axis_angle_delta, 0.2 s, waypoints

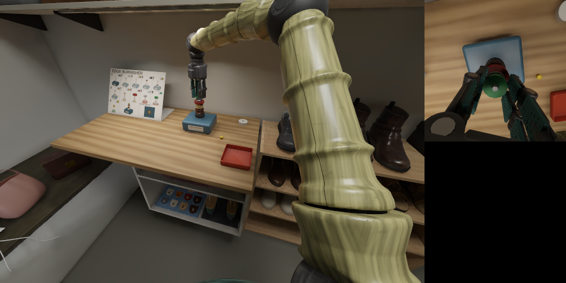R 910 -351 204, 0 0 -100, -94 -34 0, 35. Head -27 36. Camera 129 -40 503, 72 -36 -59, -45 -89 0

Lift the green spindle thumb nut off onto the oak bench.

position: 0.0 -0.1 0.1; rotation: 0.01 0.02 1.00 28.0; gripper: 2.5
